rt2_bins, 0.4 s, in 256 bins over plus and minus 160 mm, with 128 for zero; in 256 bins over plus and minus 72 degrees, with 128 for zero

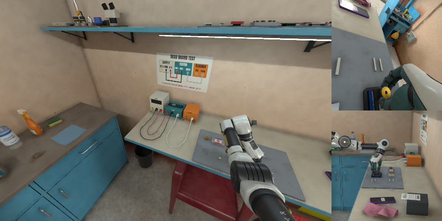R 505 -428 49, 0 0 -100, -84 -54 0, 18, tips 14 30 124, 24 63 125, 6 64 125, -10 43 56, -22 42 51. Base. Camera 85 -1 653, 82 3 -57, 4 -100 0

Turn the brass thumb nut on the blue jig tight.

0 128 128 128 128 128 124 246 128 128 128 128 128 128 128 128 128 128 128 128 128 128 128 128 128 128
